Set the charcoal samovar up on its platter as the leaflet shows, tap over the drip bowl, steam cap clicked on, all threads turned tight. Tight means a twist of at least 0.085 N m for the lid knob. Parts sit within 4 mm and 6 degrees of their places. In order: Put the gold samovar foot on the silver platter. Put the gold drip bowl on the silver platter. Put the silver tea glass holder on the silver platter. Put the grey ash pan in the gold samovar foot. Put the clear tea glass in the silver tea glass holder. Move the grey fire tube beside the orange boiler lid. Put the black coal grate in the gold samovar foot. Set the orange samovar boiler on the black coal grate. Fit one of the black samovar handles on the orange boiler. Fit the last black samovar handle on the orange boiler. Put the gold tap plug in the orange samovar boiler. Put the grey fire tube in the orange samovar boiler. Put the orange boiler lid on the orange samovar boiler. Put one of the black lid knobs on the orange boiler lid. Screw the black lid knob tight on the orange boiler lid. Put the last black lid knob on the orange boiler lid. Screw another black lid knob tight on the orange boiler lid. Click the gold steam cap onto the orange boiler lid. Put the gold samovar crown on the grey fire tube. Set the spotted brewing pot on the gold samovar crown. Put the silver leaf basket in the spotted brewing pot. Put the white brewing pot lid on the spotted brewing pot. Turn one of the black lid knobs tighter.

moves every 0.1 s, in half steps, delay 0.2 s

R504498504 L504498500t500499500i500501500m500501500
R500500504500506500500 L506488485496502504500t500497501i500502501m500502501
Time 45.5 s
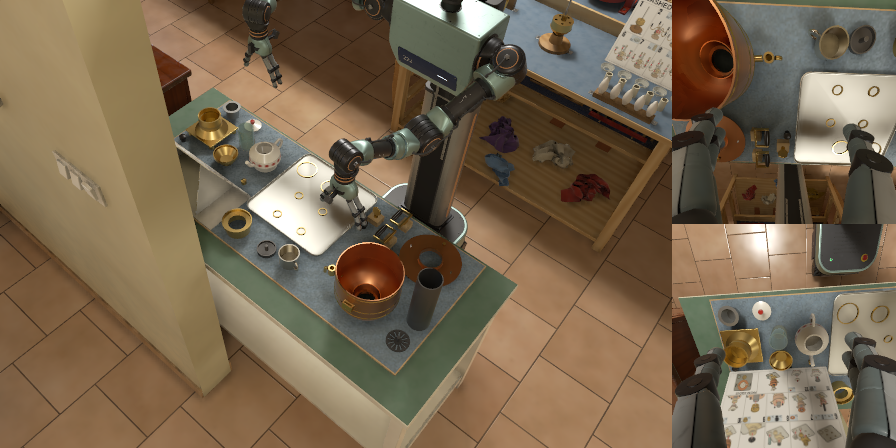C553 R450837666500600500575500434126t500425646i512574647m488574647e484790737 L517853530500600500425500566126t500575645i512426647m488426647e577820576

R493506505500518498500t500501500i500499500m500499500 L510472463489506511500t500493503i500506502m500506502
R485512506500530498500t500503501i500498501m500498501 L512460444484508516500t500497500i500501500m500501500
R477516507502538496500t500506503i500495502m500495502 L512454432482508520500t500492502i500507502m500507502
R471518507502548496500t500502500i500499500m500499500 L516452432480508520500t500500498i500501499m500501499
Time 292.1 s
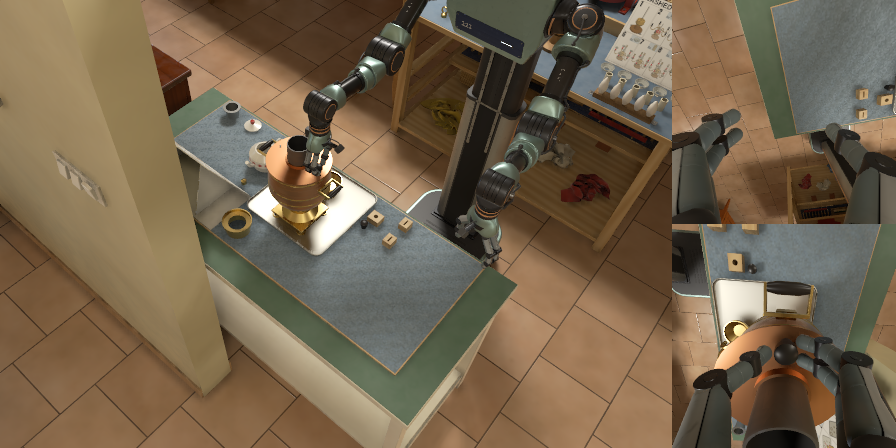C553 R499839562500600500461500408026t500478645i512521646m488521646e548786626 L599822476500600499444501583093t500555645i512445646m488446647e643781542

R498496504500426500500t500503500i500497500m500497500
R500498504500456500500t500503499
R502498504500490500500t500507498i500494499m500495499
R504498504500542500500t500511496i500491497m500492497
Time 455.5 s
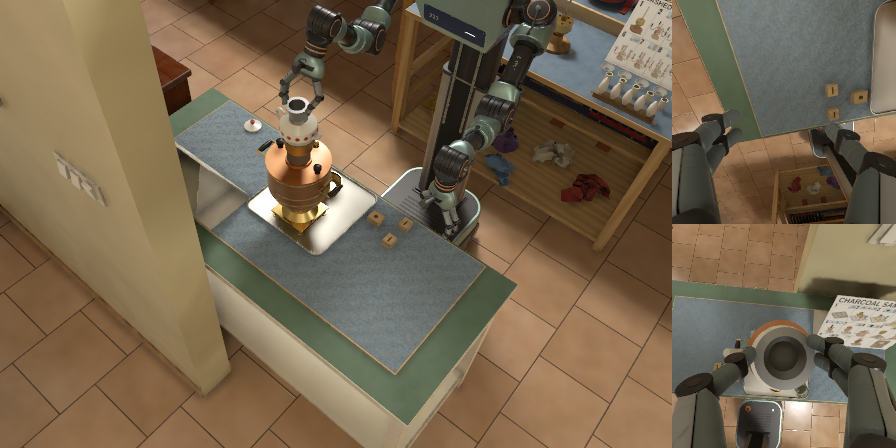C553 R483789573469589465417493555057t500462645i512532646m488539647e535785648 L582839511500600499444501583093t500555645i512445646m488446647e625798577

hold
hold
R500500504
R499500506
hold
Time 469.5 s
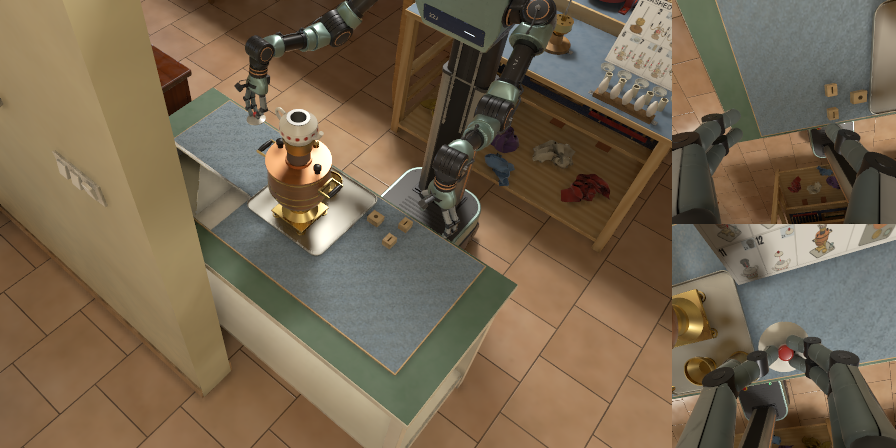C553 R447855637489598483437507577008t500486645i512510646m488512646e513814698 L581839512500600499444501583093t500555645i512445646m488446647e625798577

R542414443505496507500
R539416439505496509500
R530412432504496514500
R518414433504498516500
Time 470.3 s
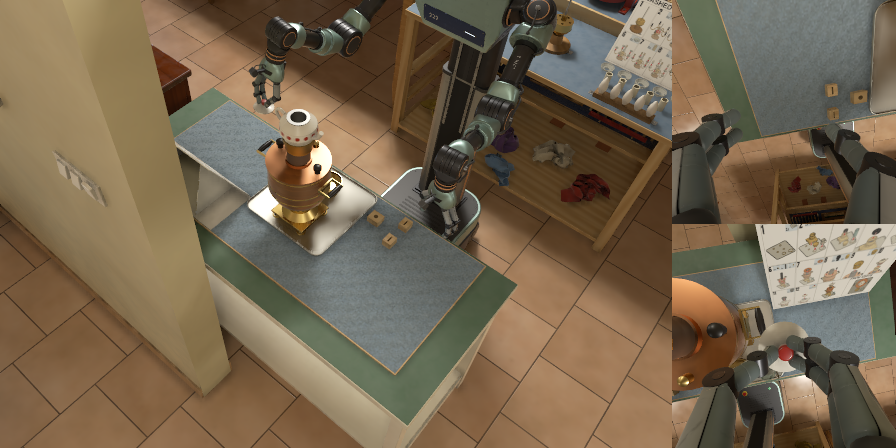C553 R457816609473595487434492575008t500486645i512510646m488512646e519801668 L581839511500600499444501583093t500555645i512445646m488446647e625798577

R510400448495500491500
R523406451494498485500
R539412451496496482500
R560436443498492486500
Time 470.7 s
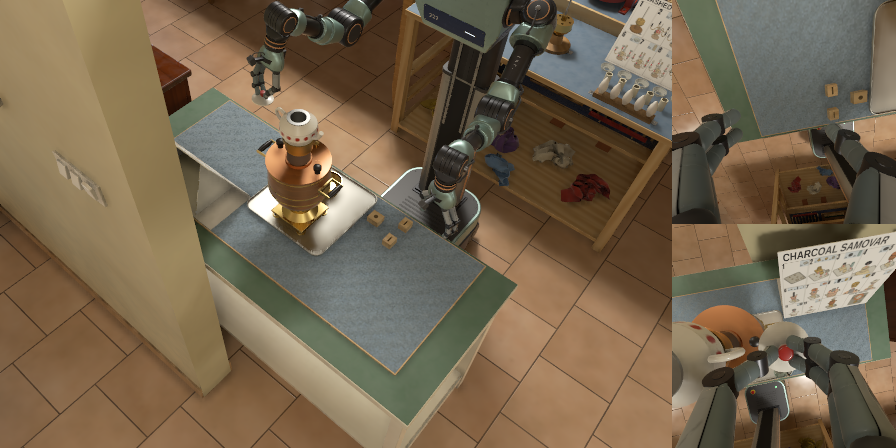C553 R459796596479597485434497575008t500486645i512510646m488512646e517780658 L581839512500600499444501583093t500555645i512445646m488446647e625798577

R575470435501490492500
R583494432502488498500
R579504438500488502500
R567508452500488502500
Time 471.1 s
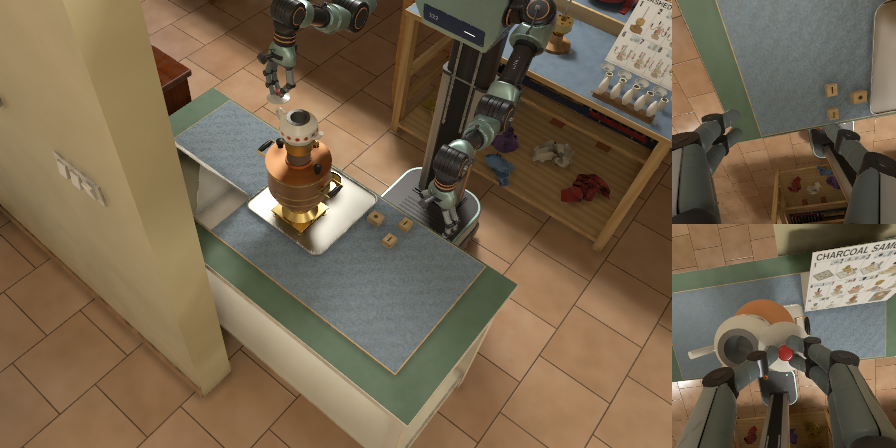C553 R474788582487598484428501570008t500486645i512510646m488512646e523766650 L581839512500600499444501583093t500555645i512445646m488446647e625798577

R549506468500492502500
R527502487
R508500501
hold
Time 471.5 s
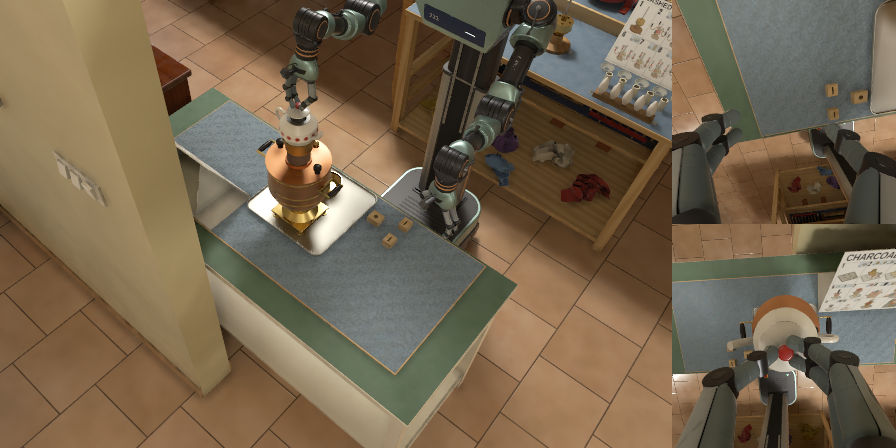C553 R485790574486598484424500566008t500486645i512510646m488512646e530766646 L582839511500600499444501583093t500555645i512445646m488446647e625798577

hold
hold
hold
R501498508
hold
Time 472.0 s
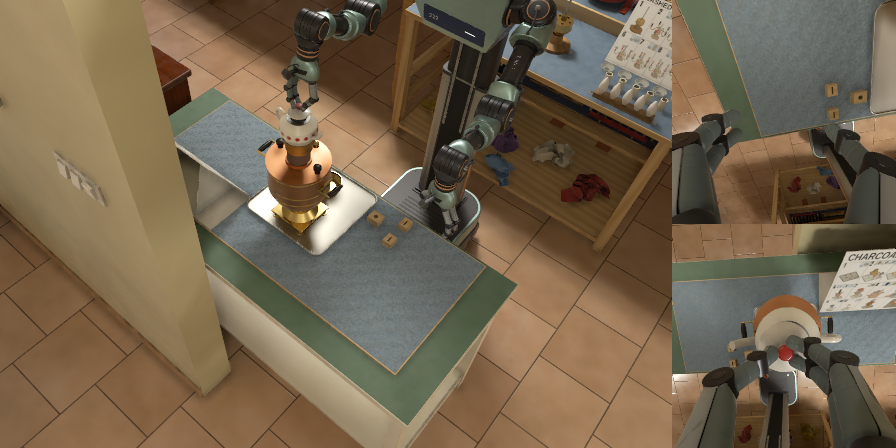C553 R485790574486598484424500566008t500486645i512510646m488512646e530766646 L581839511500600499444501583093t500555645i512445646m488446647e625798577

R501498508
hold
hold
hold
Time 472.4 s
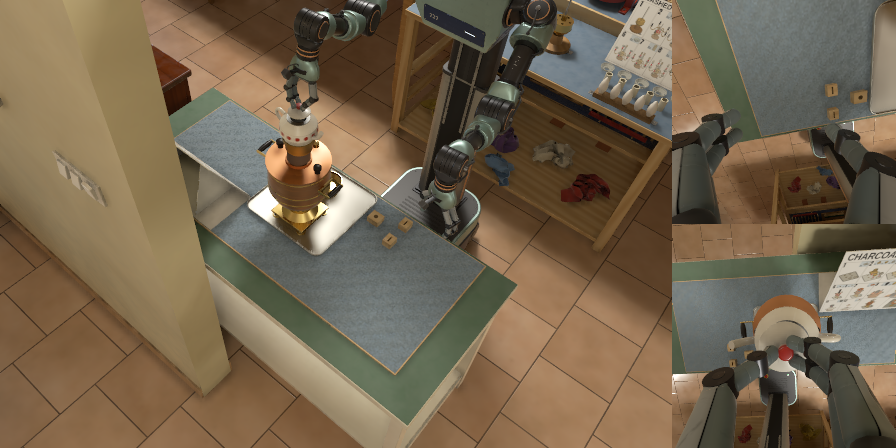C553 R485790574486598484424500566008t500486645i512510646m488512646e530767646 L581839511500600499444501583093t500555645i512445646m488446647e625798577

R501500506
R501506506500498502500
R499508506
R501508506
R501508506
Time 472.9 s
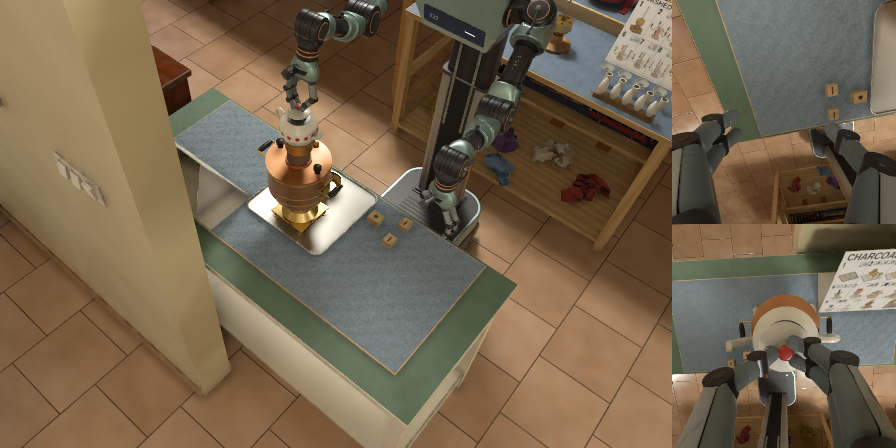C553 R485791574486598484424499565008t500486645i512510646m488512646e530768646 L581839511500600499444501583093t500555645i512445646m488446647e625798577

R501510506
R501510506
R501510506
R502508504
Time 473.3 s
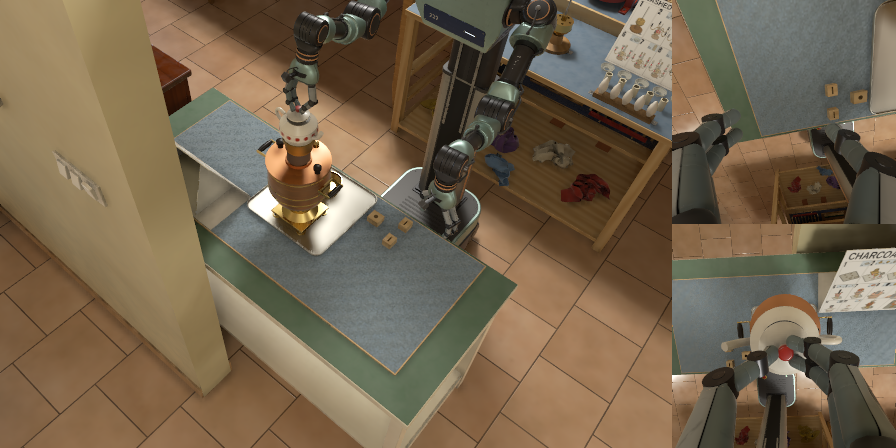C553 R484794575486598484424499565008t500486645i512510646m488512646e530770647 L581839511500600499444501583093t500555645i512445646m488446647e625798577

R502506504
hold
hold
hold
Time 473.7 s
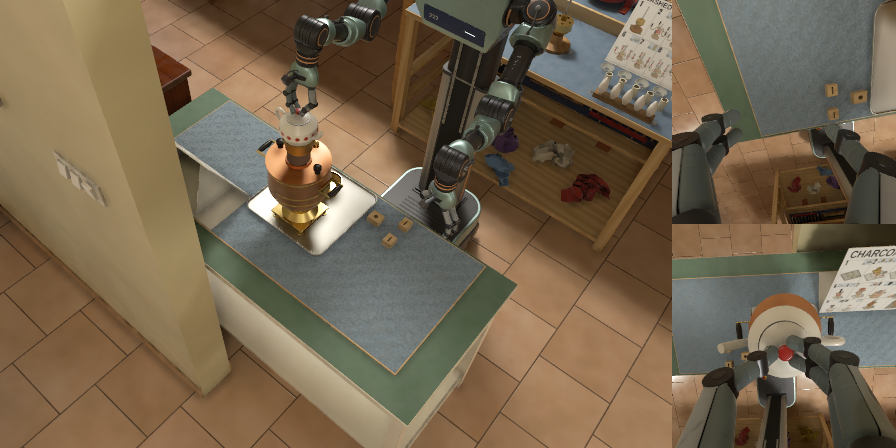C553 R484795575486598484424499565008t500486645i512510646m488512646e530772647 L581839511500600499444501583093t500555645i512445646m488446647e625798577

hold
Rt500504499i500497499m500497499
Rt500501500i500499500m500499500
Rt500499500i500501500m500501500
Rt500498500i500503500m500503500
Rt500497500m500503500
Ri500502500
Rt500500499i500502500
Rt500500499i500503500m500501500
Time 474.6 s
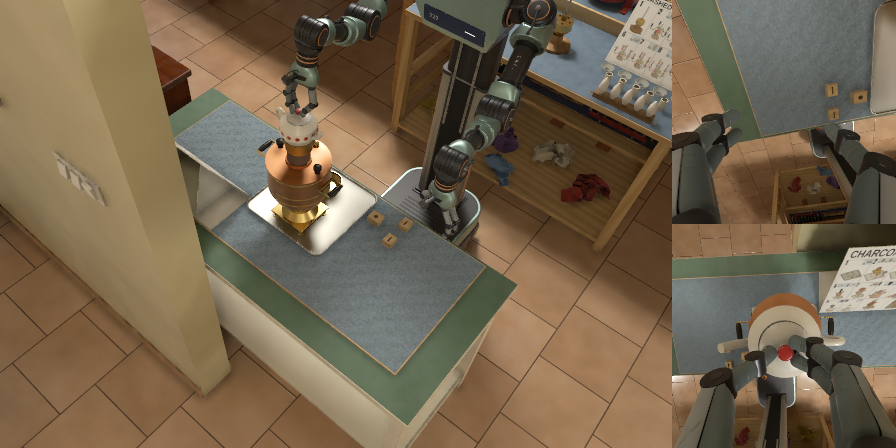C553 R484795575486598484424499565015t500483645i512513647m488515646e530772647 L581839511500600499444501583093t500555645i512445646m488446647e625798577

R503492508t500499500i500503500m500501500
R505470509t500499501m500501500
R500454518498500502500
R482462532489500509500
R465480548482500516500
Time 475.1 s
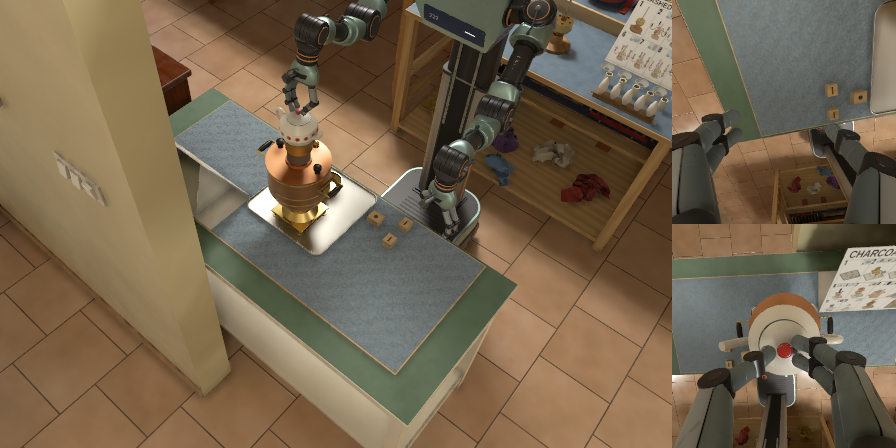C553 R485793575486598484424499565017t500482645i512516647m488516646e530771646 L581839511500600499444501583093t500555645i512445646m488446647e625798577

R462492559478498521500
R471494562478498521500
R491496563478500519500
R510496567478500521500
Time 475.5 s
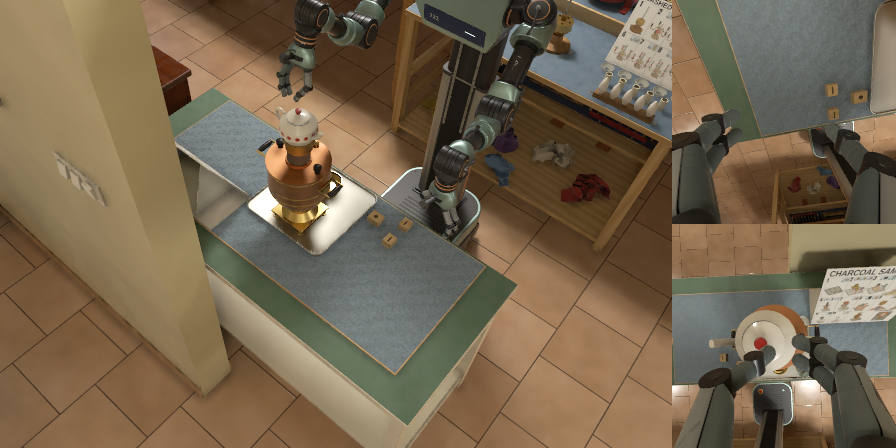C553 R478787585474592470423499564017t500482646i512517647m488516646e529788652 L581839511500600499444501583093t500555645i512445646m488446647e625798577

R525498574476498521500
R529498579476498521500
R530500585474500523500
R528498583474500523500
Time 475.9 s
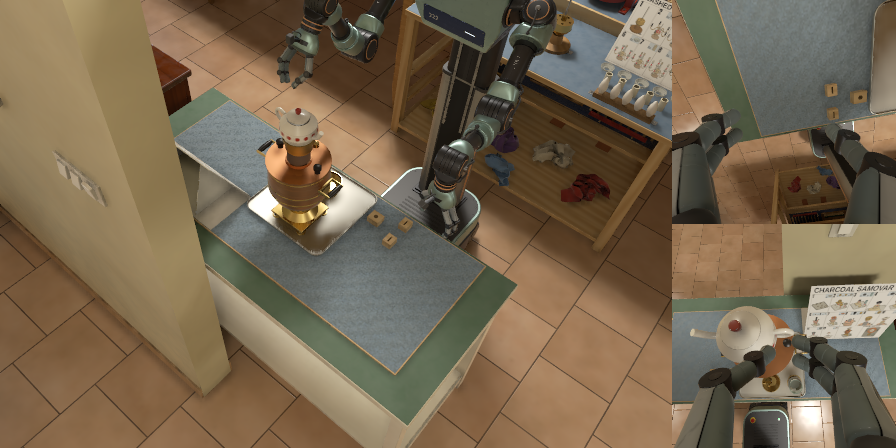C553 R479787597462582456423499564017t500482646i512517647m488516646e532802659 L581839512500600499444501583093t500555645i512445646m488446647e625798577

R527504579474500523500
R522512568474498521500
R518522548478498519500
R509530527484500516500
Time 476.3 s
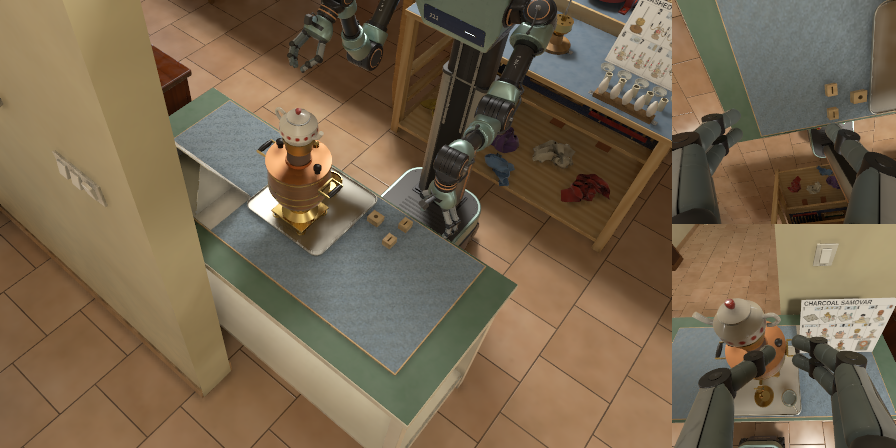C553 R485787616448561440423498564017t500482646i512517647m488516646e539825680 L581839512500600499444501583093t500555645i512445646m488446647e625798577

R505526511489500509500
R502512504
hold
R500500500500500500500
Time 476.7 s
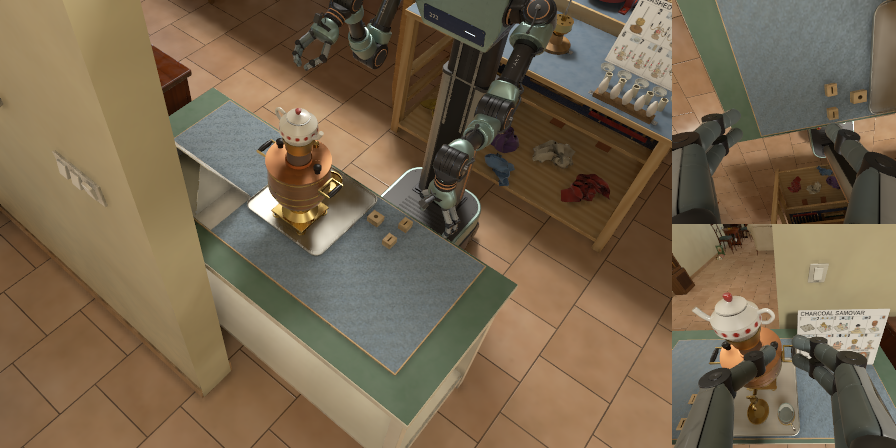C553 R487792622444549434423498564017t500482646i512517647m488516646e544832691 L581839512500600499444501583093t500555645i512445646m488446647e625798577

hold
hold
hold
hold
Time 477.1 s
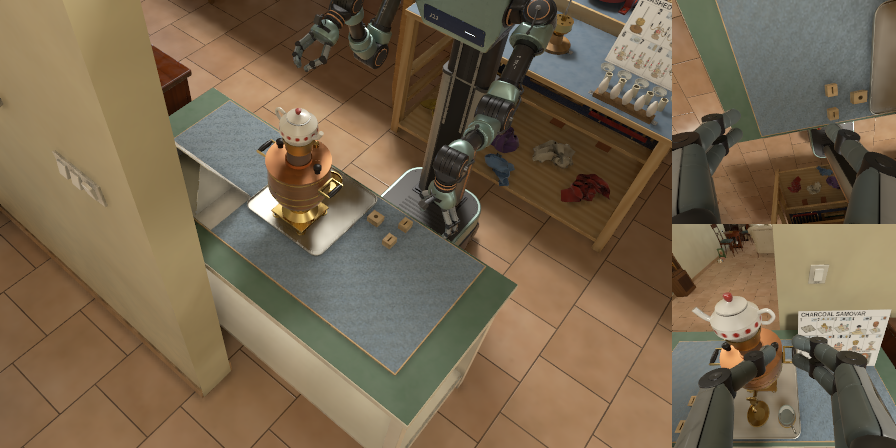C553 R487792621443549433423498564017t500482646i512517647m488516646e544832692 L581839512500600499444501583093t500555645i512445646m488446647e625798577

R502498502
R502498500
hold
hold
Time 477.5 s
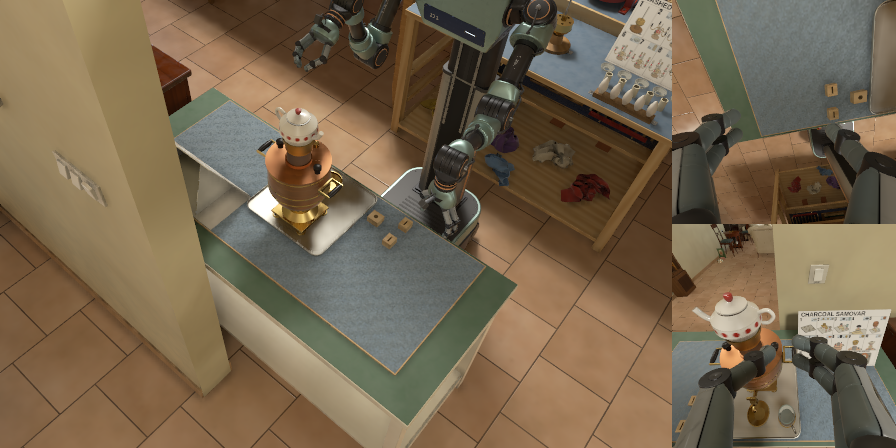C553 R487792621443549433423498564017t500482646i512517647m488516646e545832692 L581839512500600499444501583093t500555645i512445646m488446647e625798577

hold
L478494521497508506500i500503500m500502500
L454490538494516515500t500494501i500507501m500506501
L435488550492520521500t500496500i500505500m500505500
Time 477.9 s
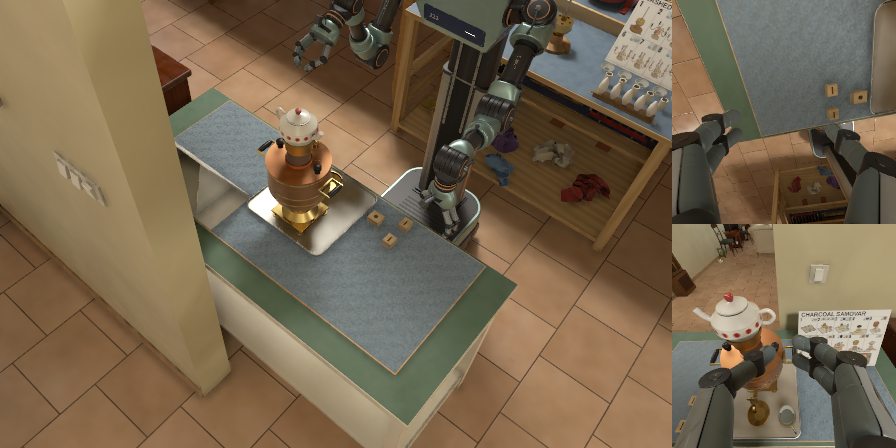C553 R487792621444549433423498564017t500482646i512517647m488516646e545832691 L581839512499600499445501583093t500555645i512445646m488446647e624799578

L428486555491522523500t500497500i500506500m500505500
L424488557491526523500t500499500m500504500
L424488557491526523500t500494500i500506500m500505500
L426488555493524523500t500497500m500505500
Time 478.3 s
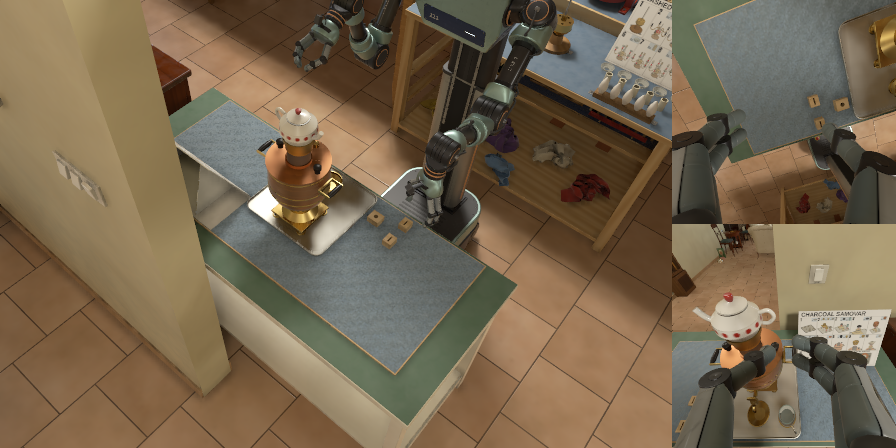C553 R487792621443549433423498564017t500482646i512517647m488516646e545832691 L566836522483598494459499591082t500551646i512452646m488452647e621807586

L426488555495524525500t500493500i500505501m500505500
L426486555495524525500t500498500i500505500m500505500
L424486555495526527500t500494500i500505500m500505500
L424488555497526527500i500505500m500505500
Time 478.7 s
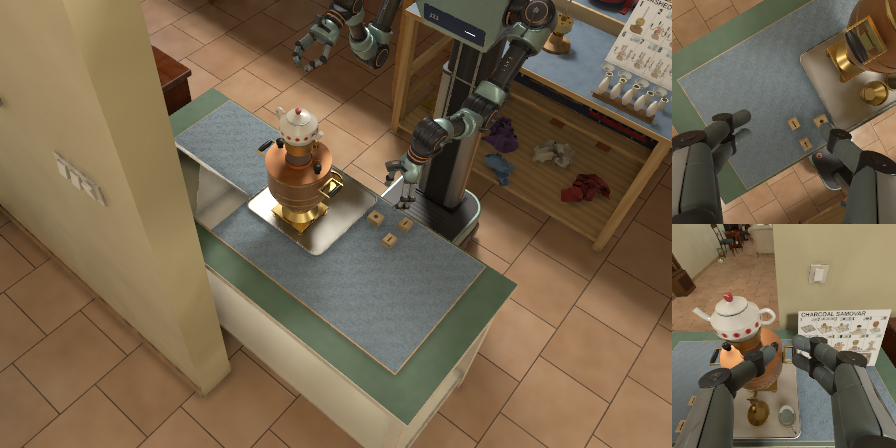C553 R487792621444549433423498564017t500482646i512517647m488516646e545832691 L549834534465593493477499597071t500545646i512458647m488457647e617811594

L426488553499524524500t500492500i500505500m500505500
L428488553499524524500t500495500i500505500m500505500
L426488553499524526500t500495500i500505500m500505500
L429488550501524526500t500495500i500505500m500505500
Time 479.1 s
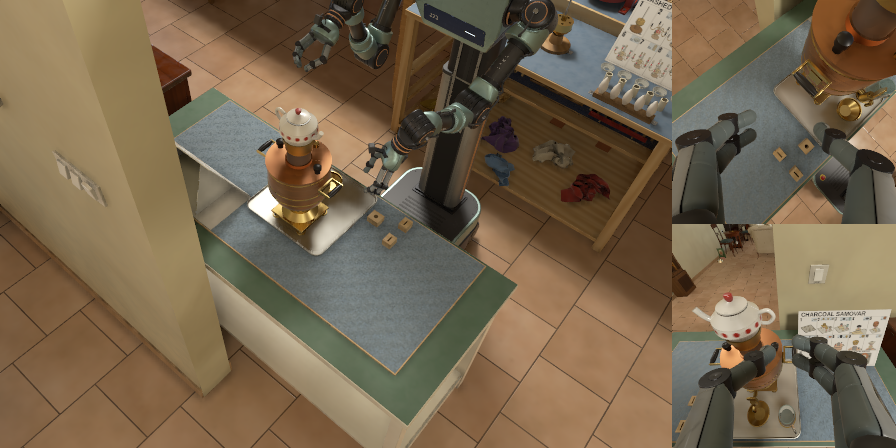C553 R487792621443549433423498564017t500482646i512517647m488516646e545832691 L533832544450586498493498600061t500540646i512463647m488462647e613812599

L433488548501524524500t500495500i500505500m500505500
L444490541500518520500t500495500m500505500
L457492531500514516500t500495499i500504499m500504499
L478494517t500490497i500508498m500508498
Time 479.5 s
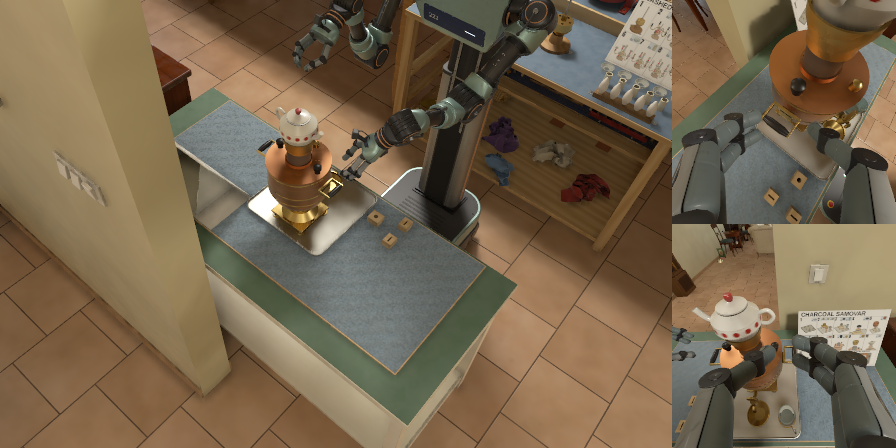C553 R487792621444549433423498564017t500482646i512517647m488516646e545832691 L515829556434575510514499599047t500533646i512469647m488469647e608810603

L495496507500502504500t500499500i500501500m500501500
Li500498501m500498501
Lm500497501
hold
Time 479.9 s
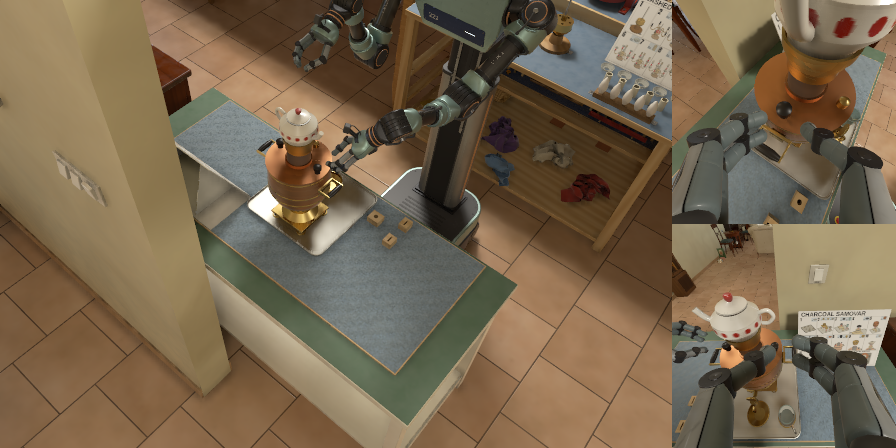C553 R487792621444549433423498564017t500482646i512517647m488516646e545832691 L510828559430571513519500598037t500527645i512474646m488473646e607810604

hold
L504498502
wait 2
L504498500
hold
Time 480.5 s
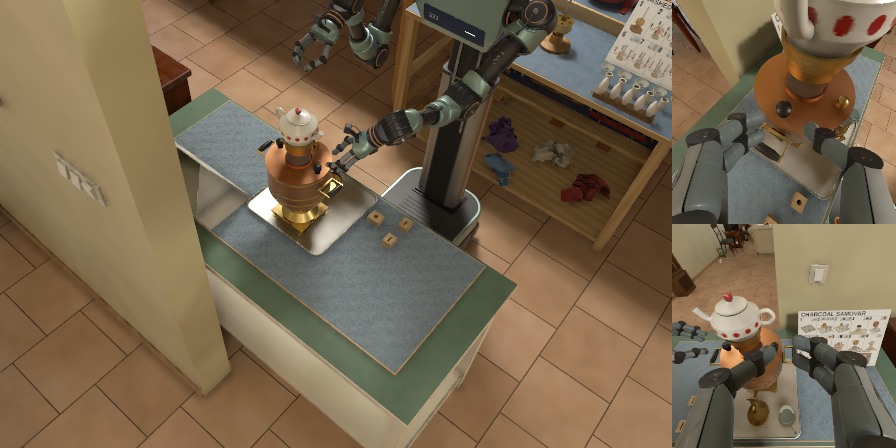C553 R487792621444549433423498564017t500482646i512517647m488516646e545832691 L510829559430571513519500598041t500530645i512471647m488471647e607810604

R502498502
L493508505
L473526509
L461538511
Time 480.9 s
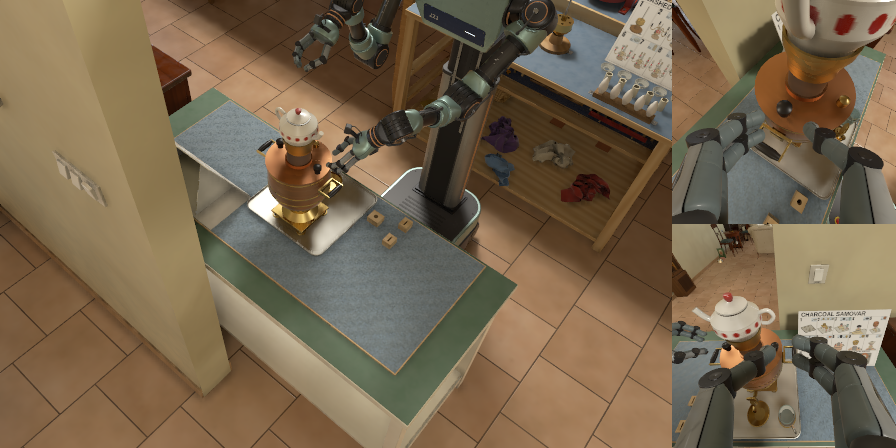C553 R487792621443549433423498564017t500482646i512517647m488516646e545832692 L510830559430571513519500598041t500530645i512471647m488471647e607810604

L461540509
L467534508
L479522507
L489512505
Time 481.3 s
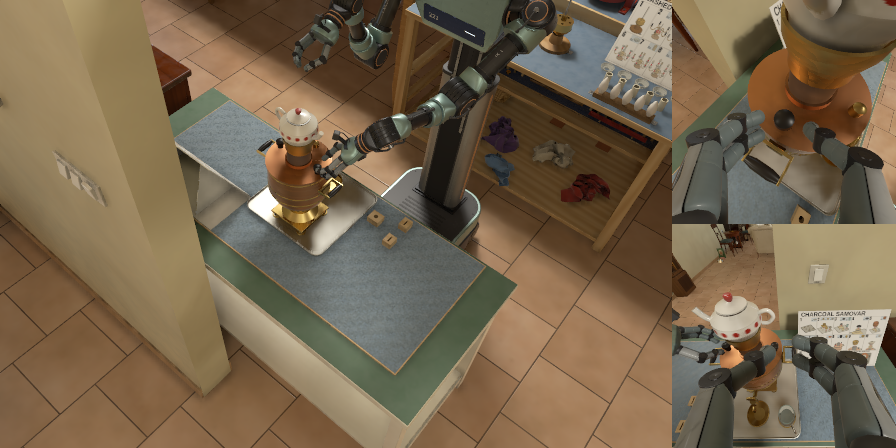C553 R486792621444549433423498564017t500482646i512517647m488516646e545832692 L501838561431571513519500598041t500530645i512471647m488471647e603805604

hold
hold
hold
hold
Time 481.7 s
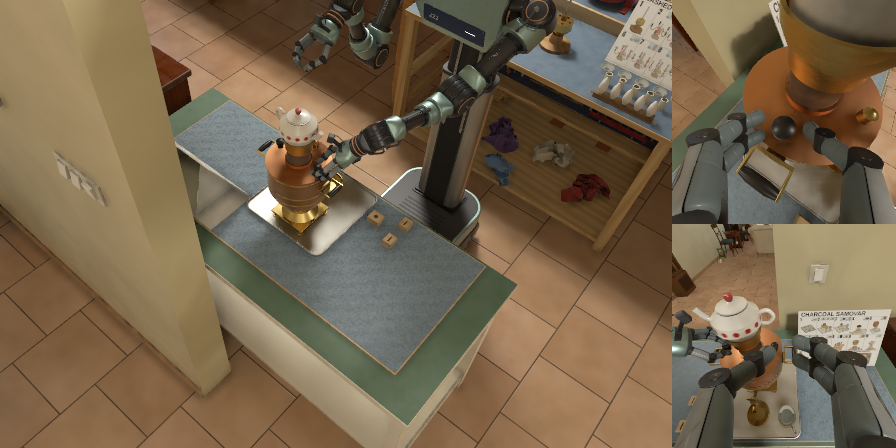C553 R487792621444549433423498564017t500482646i512517647m488516646e545832692 L499840561430571513519500598041t500530645i512471647m488471647e602804604

Lt500492500i500508500m500509500
L504498502498500500500t500488500i500512500m500512500
Lt500488500i500512500m500512500
Lt500497499i500502499m500502499
Lt500496498i500502499m500503499
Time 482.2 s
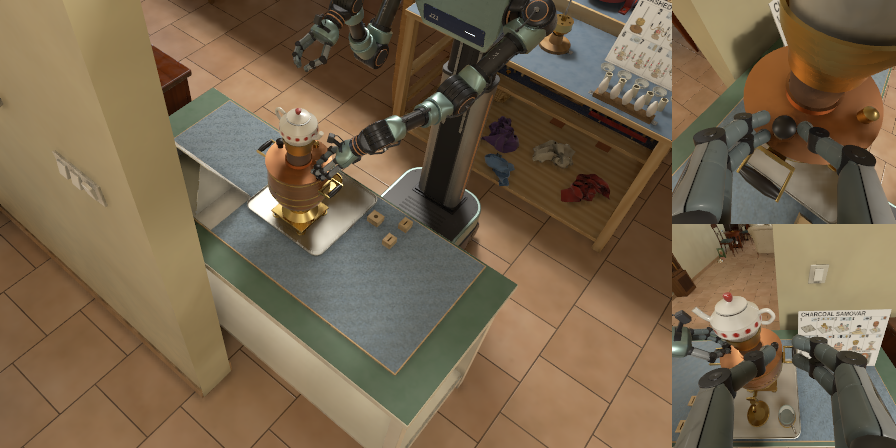C553 R487792621444549433423498564017t500482646i512517647m488516646e545832692 L499840561430571513519501598022t500520646i512481647m488481647e602804604

Lt500494497i500504498m500504498
hold
L504496502500498500500t500494498i500505498m500505498
L506496503500496500500i500505499m500504499
L507496505
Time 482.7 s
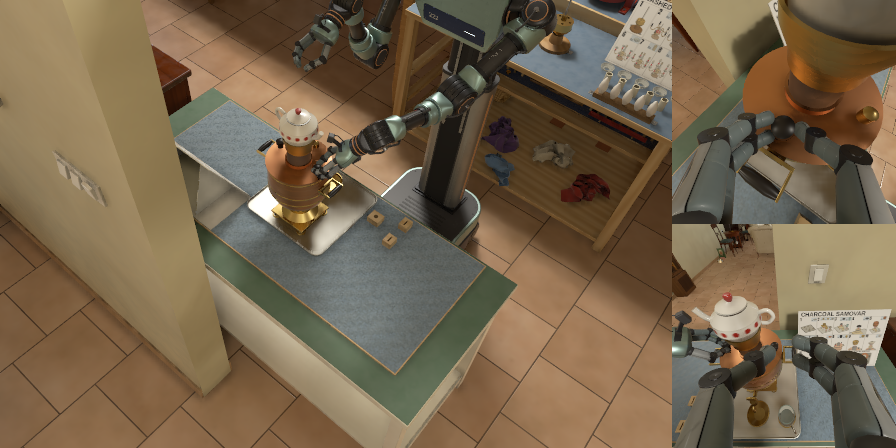C553 R486792621444549433423498564017t500482646i512517647m488516646e545832692 L499840561430571512518501598020t500519645i512482646m488483646e602805604

hold
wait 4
L504494502
hold
hold
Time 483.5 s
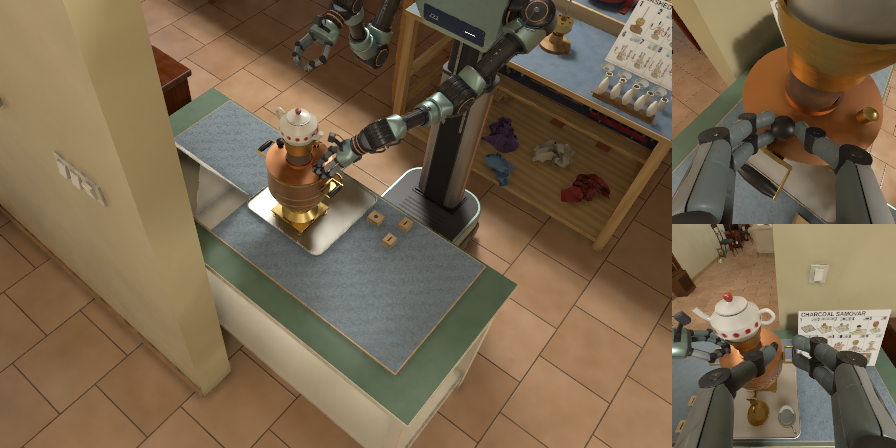C553 R487792621444549433423498564017t500482646i512517647m488516646e545832692 L500840561430571511517501599020t500519645i512482646m488483646e603806605

hold
Lt500497499i500502499m500502499
Lt500499500i500501500m500501500
Lt500502500i500498500m500498500
L502496502t500503500i500497500m500497500
Lt500504500i500496500m500496500
hold
Li500497500m500497500
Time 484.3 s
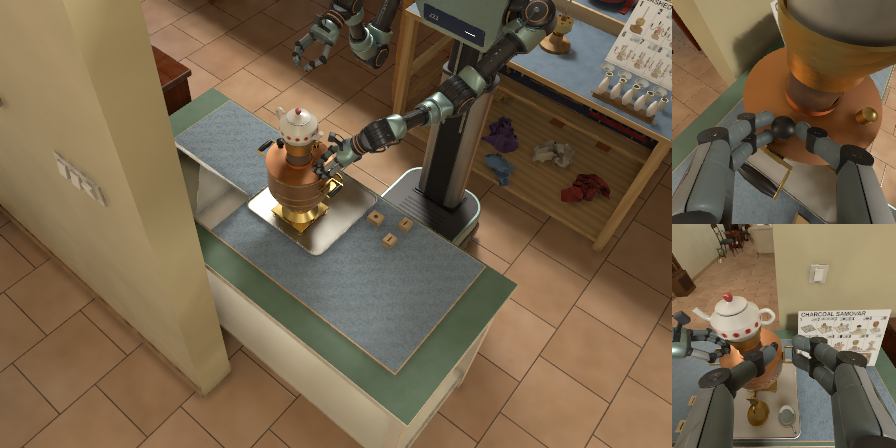C553 R487792621444549433423498564017t500482646i512517647m488516646e545832692 L500840561430571511517501599025t500522645i512480646m488480646e602806605

Lt500502500m500497500
L512490501
L528474497i500499500
L543464487
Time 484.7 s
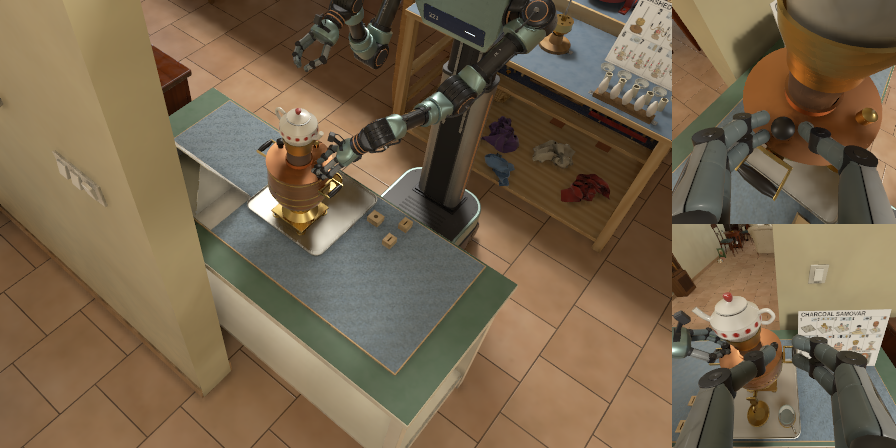C553 R486792621444549433423498564017t500482646i512517647m488516646e545832692 L500839561430571511517501599032t500525645i512476646m488476646e603806605

L551462474
L558462461
L566462448
L568464444
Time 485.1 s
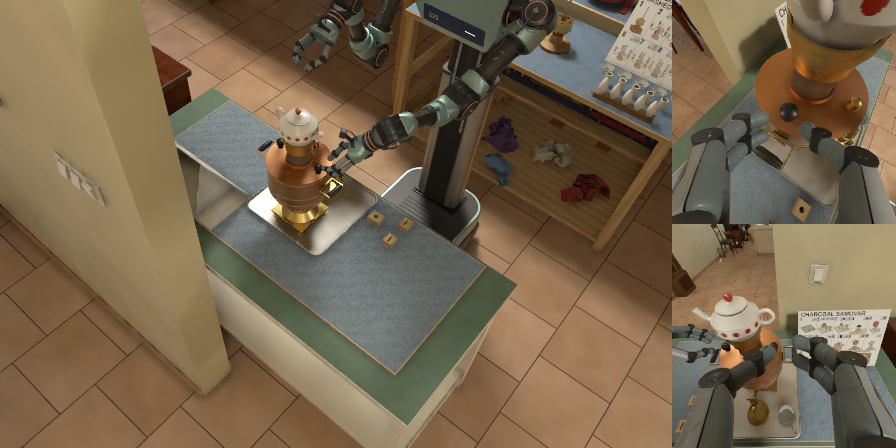C553 R487792621444549433423498564017t500482646i512517647m488516646e545832692 L511831556430571511517501599033t500525645i512476646m488476646e608810603

L564464446
L557466453
L546472464
L528482479
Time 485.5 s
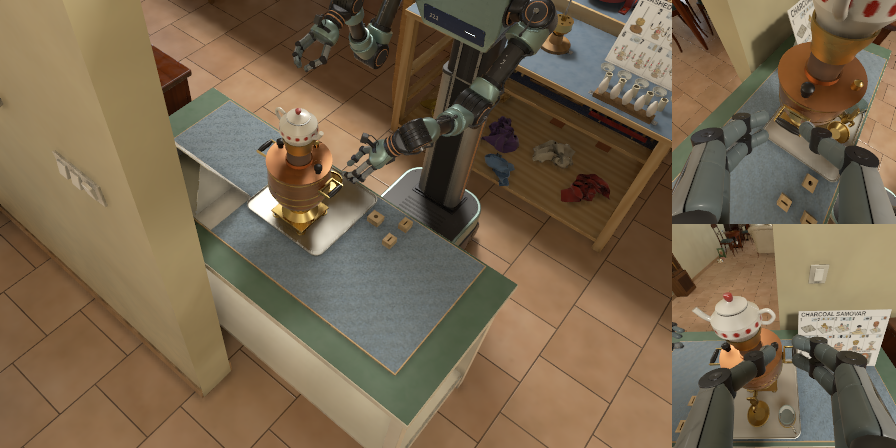C553 R487792621444549433423498564017t500482646i512517647m488516646e545832692 L524824544430571511517501599033t500525645i512476646m488476646e615810594

L513492492
hold
hold
hold
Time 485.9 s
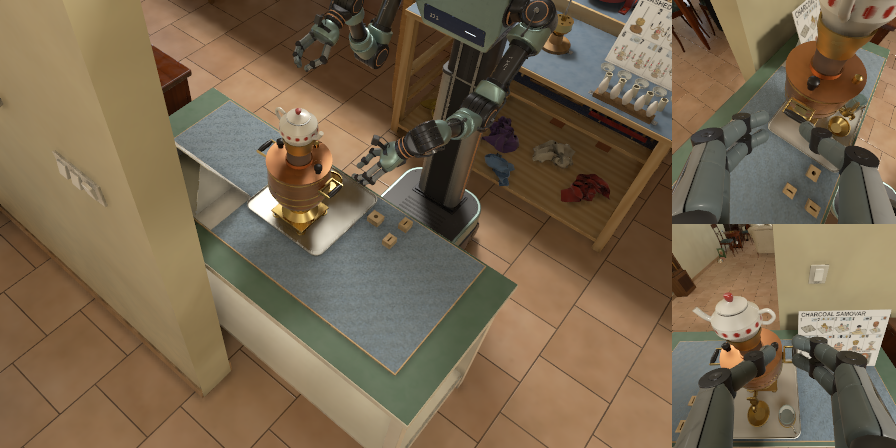C553 R487792621444549433423498564017t500482646i512517647m488516646e545832692 L528822541430571512517501599033t500525645i512476646m488476646e618809591

hold
hold
L500498502
hold
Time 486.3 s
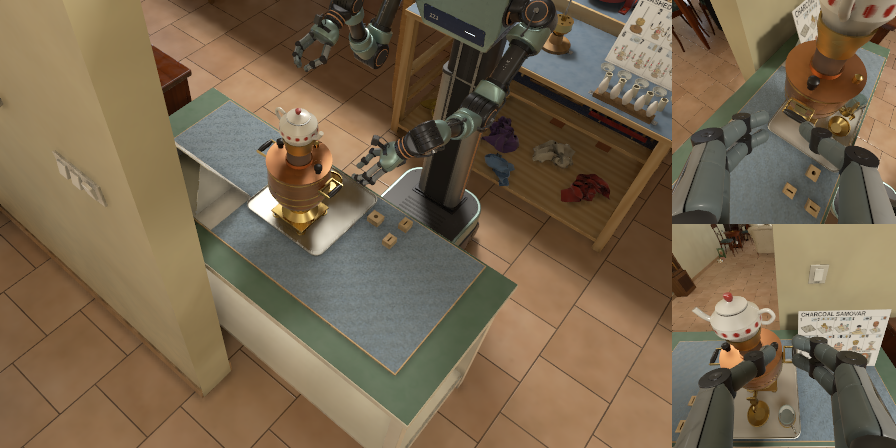C553 R487792621444549433423498564017t500482646i512517647m488516646e545832692 L528822541430571511517501599033t500525645i512476646m488476646e618809591

hold
hold
hold
hold
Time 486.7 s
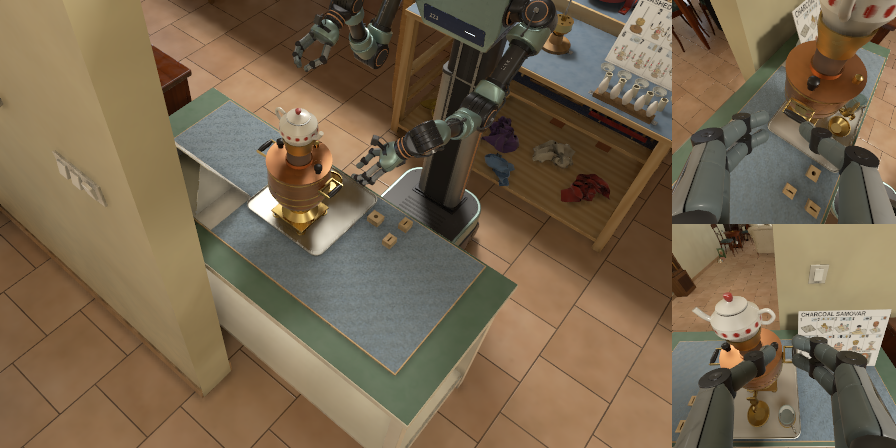C553 R487792621444549433423498564017t500482646i512517647m488516646e545832692 L528822541430571511517501599033t500525645i512476646m488476646e617809591

hold
hold
hold
hold
hold
hold
hold
hold
hold
hold
L502498502
done
